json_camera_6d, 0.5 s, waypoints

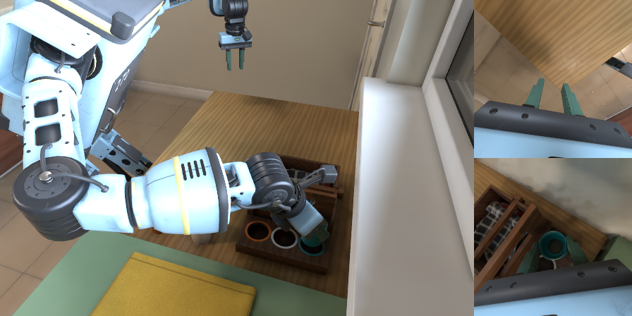R 157 136 658, 52 48 71, 46 54 -71, 51. L -7 -342 1194, 0 79 61, -96 17 -22, 35. Base. Camera 605, 0 -78 -62
{"right": {"position": [0.157, 0.136, 0.658], "rotation": [0.716, -0.696, -0.059, 0.463, 0.536, -0.706], "gripper": 0.051}, "left": {"position": [-0.007, -0.342, 1.194], "rotation": [0.273, 0.591, -0.760, -0.962, 0.166, -0.216], "gripper": 0.035}, "base": [0.000, 0.000, 0.000]}

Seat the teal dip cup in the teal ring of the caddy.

{"right": {"position": [0.159, 0.163, 0.673], "rotation": [0.716, -0.696, -0.059, 0.463, 0.536, -0.706], "gripper": 0.041}, "left": {"position": [-0.007, -0.342, 1.194], "rotation": [0.273, 0.591, -0.760, -0.962, 0.166, -0.216], "gripper": 0.035}, "base": [0.000, 0.000, 0.000]}
